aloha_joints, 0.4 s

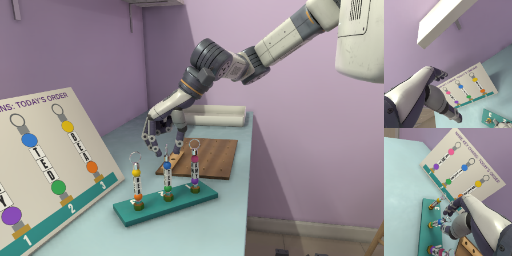R joints 50 34 -75 119 24 -82 66, 474 -50 143, 0 0 -100, 97 23 0, 27, tips 14 26 125, 24 65 127, 7 69 125, -9 40 61, -22 40 55. L joints 101 10 -71 77 62 -97 61, 625 -18 495, 0 0 -100, -100 0 0, 96, tips 15 12 123, 21 -106 124, 4 -106 125, -13 -107 122, -28 -104 102. Torso joints 790. Camera 281 565 364, 21 -94 -26, -98 -21 -2
[1.771, 0.175, -1.240, 1.336, 1.084, -1.689, 1.059, 1.00, 0.015, 0.012, 0.123, 0.021, -0.106, 0.124, 0.004, -0.106, 0.125, -0.013, -0.107, 0.122, -0.028, -0.104, 0.102, 0.881, 0.589, -1.315, 2.081, 0.420, -1.430, 1.144, 0.28, 0.014, 0.026, 0.125, 0.024, 0.065, 0.127, 0.007, 0.069, 0.125, -0.009, 0.040, 0.061, -0.022, 0.040, 0.055, 0.790]

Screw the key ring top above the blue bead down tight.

[1.770, 0.176, -1.239, 1.336, 1.084, -1.688, 1.057, 1.00, 0.015, 0.012, 0.123, 0.021, -0.106, 0.124, 0.004, -0.106, 0.125, -0.013, -0.107, 0.122, -0.028, -0.104, 0.102, 1.063, 0.738, -1.438, 1.968, 0.981, -0.890, 0.278, 0.34, 0.015, 0.023, 0.125, 0.024, 0.071, 0.125, 0.006, 0.071, 0.125, -0.009, 0.040, 0.063, -0.022, 0.040, 0.059, 0.790]
